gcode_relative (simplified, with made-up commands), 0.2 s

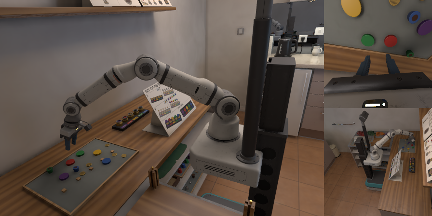R 708 393 85, 31 9 -95, -29 96 0, 40. Base. Camera -134 900 625, 47 -79 -40, -87 -48 -8

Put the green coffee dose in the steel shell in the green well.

G91 G1 X1.8 Y48.5 Z-0.5 A0.8 B-1.9 C2.3 S39.5
